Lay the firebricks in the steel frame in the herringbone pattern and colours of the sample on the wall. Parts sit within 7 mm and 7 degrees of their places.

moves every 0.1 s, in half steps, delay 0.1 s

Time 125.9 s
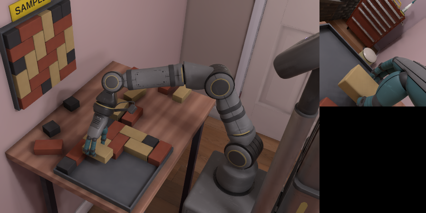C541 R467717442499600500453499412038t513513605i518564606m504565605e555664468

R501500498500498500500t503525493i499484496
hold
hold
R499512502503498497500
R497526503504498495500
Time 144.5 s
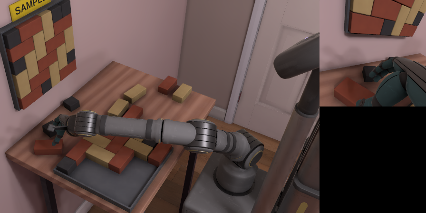C541 R428718454447585495486497599049t513509605i518571605m503570605e538683427

R473520506
hold
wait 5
R502498501
hold
hold
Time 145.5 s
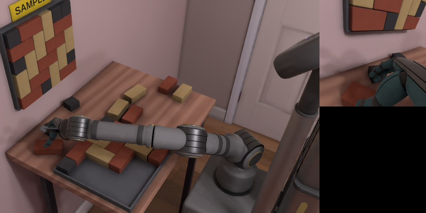C541 R425720455443582496491499600049t513509605i518571605m503570605e534687428

hold
R504508502498500499500
R504518500
R504528500
R503532499
R502532501
R502532501
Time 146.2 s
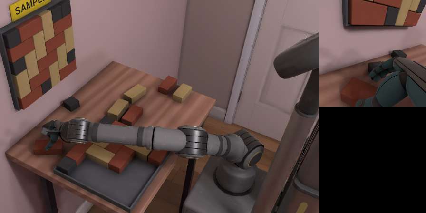C541 R425724455444582495491500600049t513509605i518571605m503570605e535688426

R501522503
hold
R501504503
hold
hold
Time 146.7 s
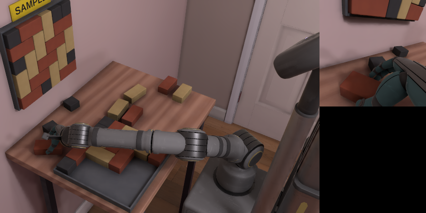C541 R426728455444583495491500600049t513509605i518571605m503570605e535688426

hold
R500500500t500504500i500495500m500495500
R500502500
Ri500495500m500495500
R501502503t500504500i500495500m500495500
Ri500497500m500498500
Rt501513498i499492499m500496499
